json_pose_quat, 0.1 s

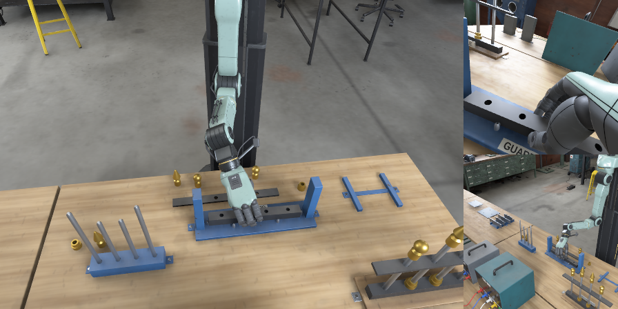R 576 154 45, 3 34 -94, 96 26 13, 25, tips 19 32 149, 27 76 150, 6 76 150, -16 76 145. Camera 1143 149 881, -69 -9 -72, -13 99 1
{"arm": {"position": [0.576, 0.154, 0.045], "rotation": [0.091, -0.591, -0.788, -0.148], "gripper": 0.025, "thumb": [0.019, 0.032, 0.149], "index": [0.027, 0.076, 0.150], "middle": [0.006, 0.076, 0.150], "ring": [-0.016, 0.076, 0.145]}}

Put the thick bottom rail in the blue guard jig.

{"arm": {"position": [0.575, 0.153, 0.040], "rotation": [0.091, -0.591, -0.787, -0.149], "gripper": 0.010, "thumb": [0.018, 0.050, 0.143], "index": [0.027, 0.066, 0.147], "middle": [0.006, 0.073, 0.149], "ring": [-0.016, 0.072, 0.144]}}
